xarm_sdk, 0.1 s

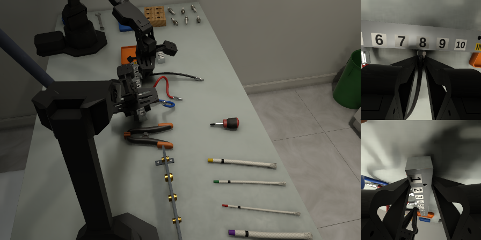R 212 -41 21, 22 38 -90, -98 13 -18, 30. L 268 124 28, -6 9 -99, 11 99 8, 10. Camera 151 -651 672, 20 62 -76, 95 -32 0
right.set_servo_cartesian([212.0, -40.9, 21.5, -168.6, 23.6, -92.7])
right.set_gripper_position(385)
left.set_servo_cartesian([267.7, 124.4, 27.6, 175.4, -3.8, 174.1])
left.set_gripper_position(130)

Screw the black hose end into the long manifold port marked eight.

right.set_servo_cartesian([212.1, -41.0, 21.5, -168.6, 23.6, -92.7])
right.set_gripper_position(331)
left.set_servo_cartesian([267.9, 125.2, 27.5, 188.7, -3.7, 170.1])
left.set_gripper_position(83)
